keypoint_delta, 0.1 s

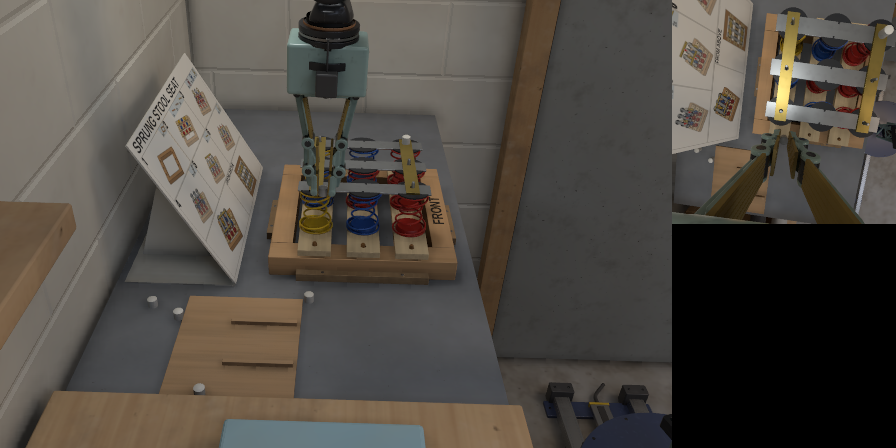R -8 548 970, -2 100 0, 100 2 -2, 15. Base. Camera 1575, 1 55 84, 100 -2 0

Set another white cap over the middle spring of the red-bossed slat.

R539485535519500501490499501 B500500500
